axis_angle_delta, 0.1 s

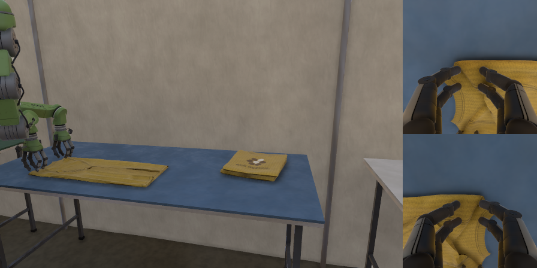R 336 -26 39, 0 0 -100, 6 100 0, 33, tips 18 -24 147, 18 25 147, -18 24 146, -18 -24 147. L 541 -37 39, 0 0 -100, -5 -100 0, 32, tips 18 24 147, 18 -24 146, -18 -24 146, -18 24 146. Base. Camera -842 -1163 548, 95 21 -24, 21 -98 -2

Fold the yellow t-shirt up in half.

right position: 0.0 -0.2 -1.3; rotation: 0.57 -0.80 0.21 0.2; gripper: 3.3; thumb: 0.0 0.0 0.1; index: 0.0 0.0 0.0; middle: 0.0 0.0 0.0; ring: 0.0 0.0 0.1
left position: 0.0 -0.2 -1.4; rotation: -1.00 -0.10 0.01 0.1; gripper: 3.3; thumb: 0.0 0.0 0.0; index: 0.0 0.0 0.0; middle: 0.0 0.0 0.0; ring: 0.0 0.0 0.0
base: 0.0 0.0 0.0
